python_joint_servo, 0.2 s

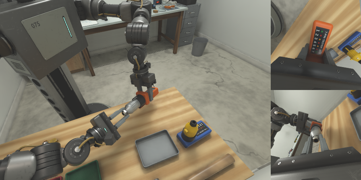R joints 64 55 -95 103 3 25 -75, 537 -150 120, 26 95 -15, 68 -29 -67, 23. L joints 88 8 -93 87 -71 -13 63, 580 -6 86, 25 -22 -94, 93 -20 30, 46. Torso joints 639. Camera 733 -404 554, -33 63 -70, 91 40 -7
right.servo_j([1.113, 0.967, -1.656, 1.793, 0.048, 0.440, -1.302])
right.gripper.move(0.023)
left.servo_j([1.542, 0.139, -1.624, 1.514, -1.237, -0.232, 1.099])
left.gripper.move(0.046)
torso.move(0.639)

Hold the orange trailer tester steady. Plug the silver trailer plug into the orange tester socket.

right.servo_j([1.111, 0.953, -1.654, 1.792, 0.048, 0.426, -1.303])
right.gripper.move(0.001)
left.servo_j([1.544, 0.132, -1.620, 1.516, -1.238, -0.233, 1.108])
left.gripper.move(0.035)
